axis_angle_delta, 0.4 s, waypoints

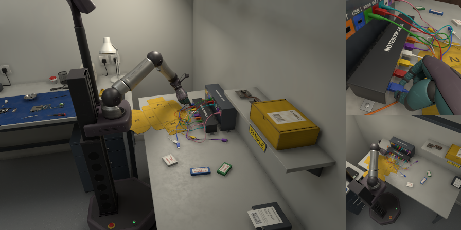R 581 262 888, 47 -5 -88, -6 -100 2, 4, tips 17 34 124, 16 60 125, 6 45 63, -10 43 56, -22 41 51. Base. Camera 206 -1341 1819, 13 84 -53, 98 -17 -4

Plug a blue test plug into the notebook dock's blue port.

position: -0.2 0.0 -0.1; rotation: 0.22 0.02 -0.98 0.2; gripper: 1.0; thumb: -0.1 -0.4 0.0; index: 0.0 0.5 0.0; middle: 0.0 0.0 0.0; ring: 0.0 0.0 0.0; little: 0.1 0.0 0.0
base: 0.0 0.0 0.0
